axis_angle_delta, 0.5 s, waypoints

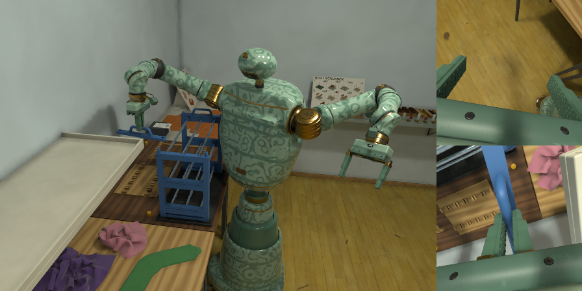R 457 -306 438, 1 -1 -100, 92 40 0, 11. L 243 527 442, 63 0 -78, -18 -97 -15, 110. Base. Camera 1210 754 1004, -68 -57 -46, -65 76 2

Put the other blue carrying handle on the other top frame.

right position: -5.9 15.2 -0.4; rotation: 0.07 0.03 1.00 7.1; gripper: 0.0
left position: 0.0 0.0 0.0
base: 0.0 0.0 0.0
